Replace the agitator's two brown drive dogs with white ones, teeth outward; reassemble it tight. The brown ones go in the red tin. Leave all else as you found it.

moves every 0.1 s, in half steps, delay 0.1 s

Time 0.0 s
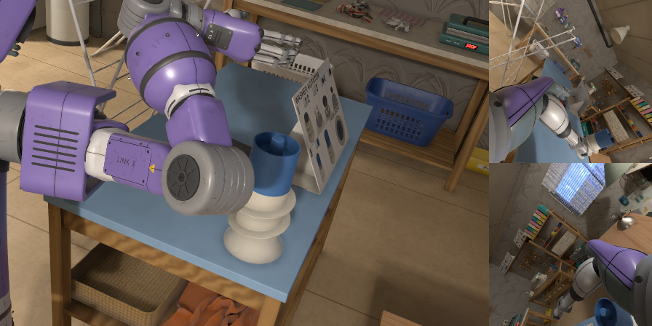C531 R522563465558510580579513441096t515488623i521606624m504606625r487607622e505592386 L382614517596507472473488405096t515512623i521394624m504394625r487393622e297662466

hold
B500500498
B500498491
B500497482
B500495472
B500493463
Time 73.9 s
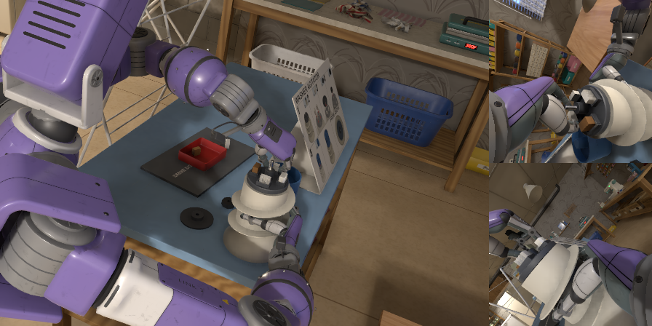C531 R544673487438501579578490561096t514485622i521605624m504601627r487618615e530648371 L544649494517585550406498535014t515475624i516436625m506456567r490458559e456607527

L494458483500504500500t500507500i499490500r500501505e499474498
L502438495499520498500t500504500m500499503r500501505e486472504
Re501498502 L510428513497538499500m500501505r500501504e468476513
L506434526497550499500
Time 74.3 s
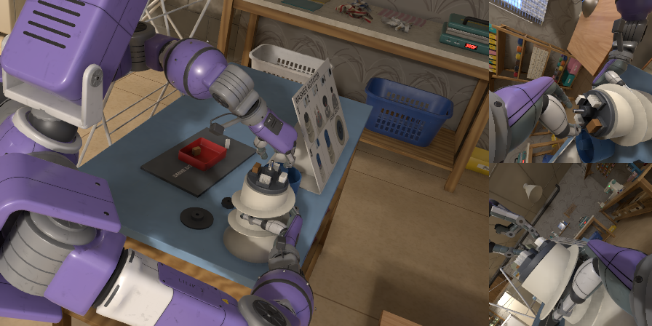C531 R544673487438501579578490561096t514485622i520605624m504602627r487618615e530648372 L544641492520585549408499540026t515482624i515426626m506456569r490459564e455603527

L494452525496558497500m500501503
L481466520496562497500
L468482513498560496500m500500501
L461490507498560496500
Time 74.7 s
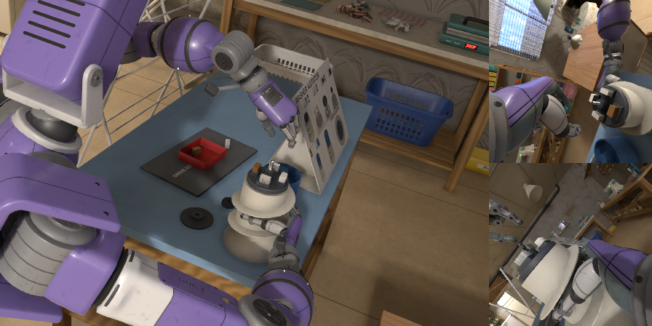C531 R544673487439502579578490561096t514485622i521605624m504601627r487618615e530647371 L543630496540585533435501576025t515481624i515425626m506457574r490460566e444604532

L459496506497560495500
L458504505499560494500
L457514503501562493500e473522508
L458522500502560490500
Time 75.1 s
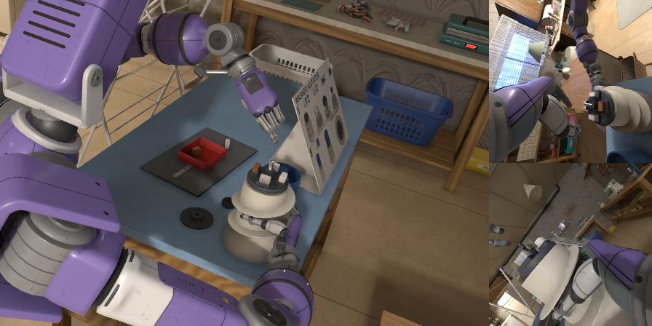C531 R544673487439502579578490561096t514485622i521605624m504601627r487618615e530647371 L536629496553584515468504595025t515481624i515425626m506457574r490460566e438608534

Rt497530505i500491503r501495502 L460530499501560488500
L465538497503558488500
L474542497503554488500
L485538496503544488500
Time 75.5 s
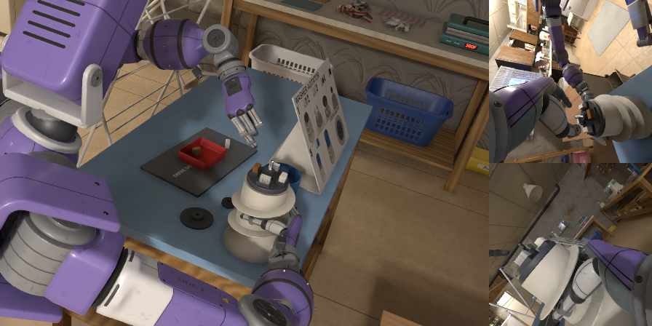C531 R544673487439502579578490561096t514485622i521605624m504601627r487618615e530647371 L528635495562578489514503599025t515481624i515425626m506457574r490460566e435615535

L492530497502532490500
L497516499
L500506500500506500500
hold
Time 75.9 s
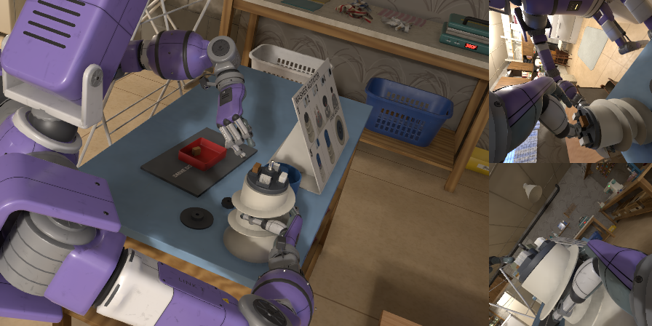C531 R544673487439502579578491561096t514485622i521605624m504601627r487618615e530647371 L526640494563574478532500595025t515481624i515425626m506457574r490460566e436618534

hold
L510512498t500497500i500503500
L517524494503500501500t500495500i500505500
L521528492t500495500i500505500
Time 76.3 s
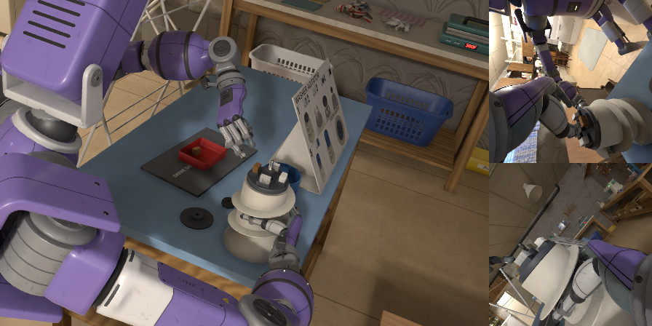C531 R544673487439502579578491561096t514485622i521605624m504601627r487618615e530647372 L527641494563574478533500594023t515480624i515427626m506457574r490460566e438619534

L519524493t500496500i500505500
L517522494t500496500i500506500e512500497
L515518495t500496500
L514514496t500496500i500506500
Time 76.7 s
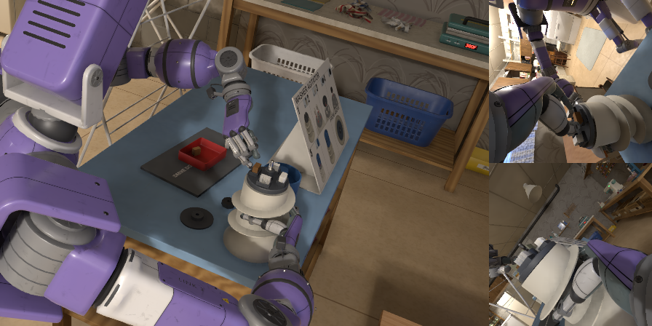C531 R544673487439502579578491561096t514485622i521605624m504601627r487618615e530647371 L531646492562575478533500594016t515475624i515432626m506457574r490460566e441620533

L511516495t500496500i500506500
L507510497t500496500i500506500
Lt500498499i500503499
Lt501493498i501507497m500500498r500500499
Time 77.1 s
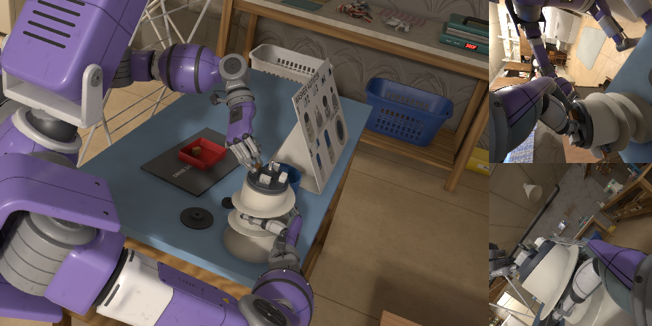C531 R544673487439502579578491561096t514485622i521605624m504601627r487618615e530647372 L533648491562575478533500594010t515472625i515437626m506457574r490460566e443620533

Rt499530505 Lt501489497i502511496m500500497r500500497
Lt501488497
Li502511497m500500497r500500497
L500498500m500500497r500500497
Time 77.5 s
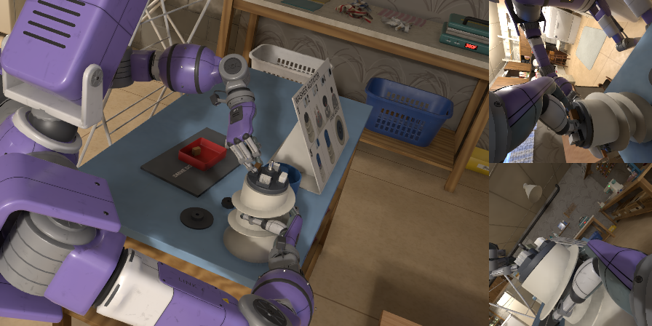C531 R544673487439502579578491561096t514485622i521605624m504601627r487618615e530647372 L533648491563575478533500594009t515472624i516438625m507457572r490460563e443620533

L500486500m500500497
L501468502m500500497r500500497
L496446511500496500500
L489436523500488500500m500500497r500499497
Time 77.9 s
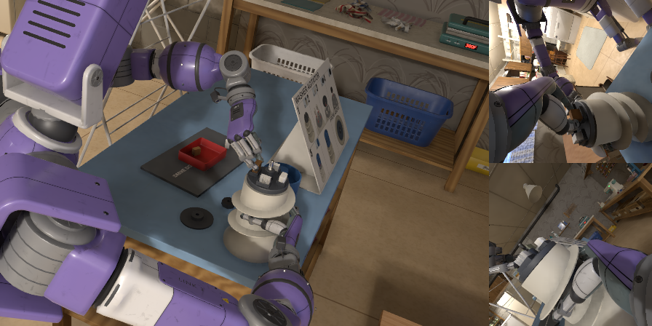C531 R544673487439501579578490561096t514485622i521605624m504601627r487618615e530647372 L533644492563575478533500594009t515472624i516438625m507456568r490460560e443618533

L477450558500474500500
L466474591500462500500m500500497e426484517
L463506608498460501500m500500497r500499499e418492515
L466526609500462500500
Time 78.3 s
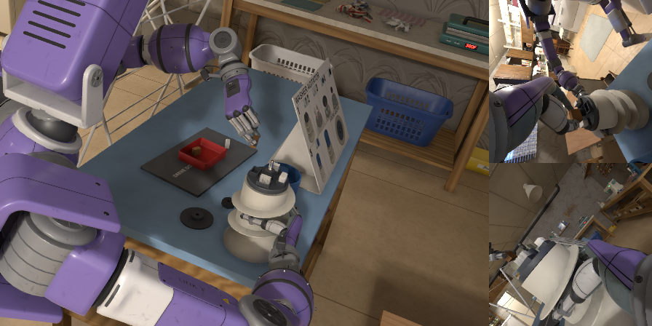C531 R544673487439502579578490561096t514485622i521606624m504601627r488618615e530647371 L528636506566575492513500599009t515472624i516438625m507456565r490459557e430615535

L469542612500464500500
L469548612500464500500m500499499r499499499
L469550608500466500500
L471554607501466502500
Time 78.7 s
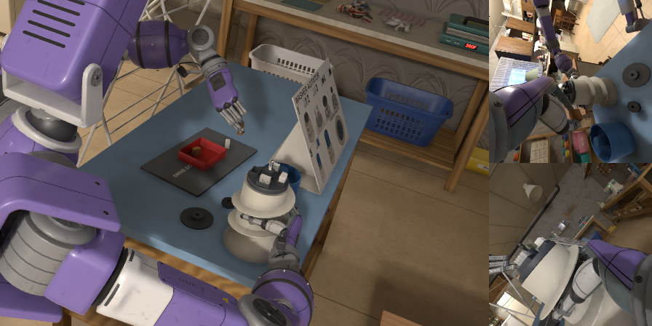C531 R544673487439502579578490561096t514485622i521605624m504601627r488618615e530647372 L522643527566575506490500600009t515472624i516438625m507456563r490458556e420617536

L473556606501466502500
L473556606502466499500
L473558601502466499500
L475560601502466499500e483502497
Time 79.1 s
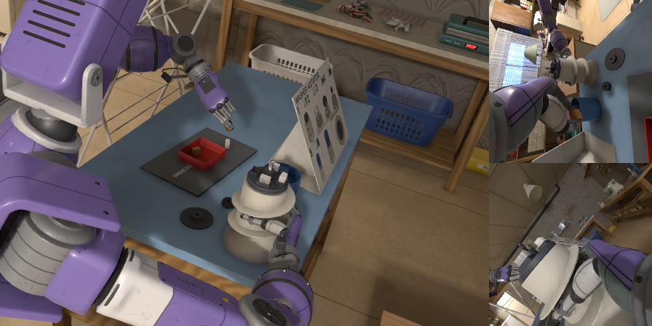C531 R544673487439502579578490561096t514485622i521605624m504601627r488618615e530647372 L515656552562575524463500593010t515472624i516438625m507455562r489457556e412619535

L476566598500464500500
L476570593500464500500
L479580581503464501500
L485578562502468499500
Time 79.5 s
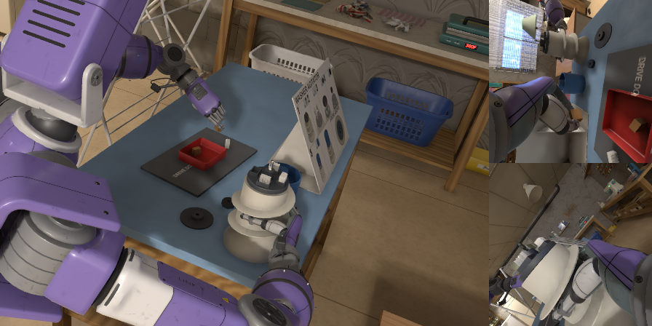C531 R544673487439502579578490561096t514485622i521605624m504601627r488618615e530647372 L509670573554575538441500581010t515472624i516438625m507455562r489457556e412622535

L492568535502480499500
L495552513500490500500
L499528503
hold
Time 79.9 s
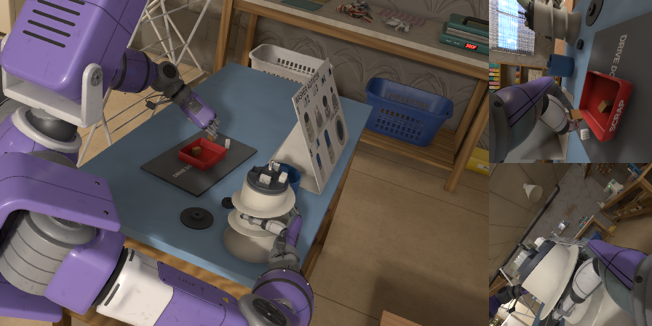C531 R544673487439502579578490561096t514485622i521605624m504601627r488618615e530647372 L507683580548575545431500573010t515472624i516438625m507455562r489457556e413625535

hold
L501500497
L499502498502500499500
Ri500490503r500494502 L499514498
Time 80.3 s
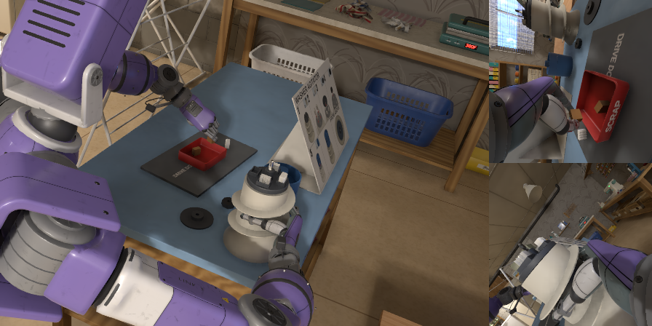C531 R544673487439501579578490561096t514485622i521605624m504601627r488618615e530647372 L507683580548575546431500573010t515472624i516438625m507455562r489457556e413625535

L499528498501498497500
L502534499
L500534500
L500530500
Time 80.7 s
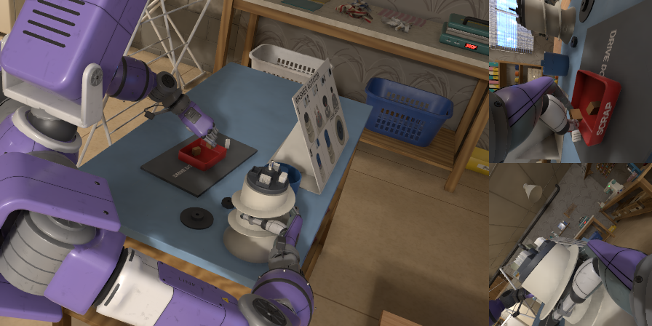C531 R544673487439502579578490561096t514485622i521605624m504601627r487617615e530647372 L507689579549574546431500572010t515472624i516438625m507455562r489457556e414628534

L500526500
L500518500
hold
L500500500
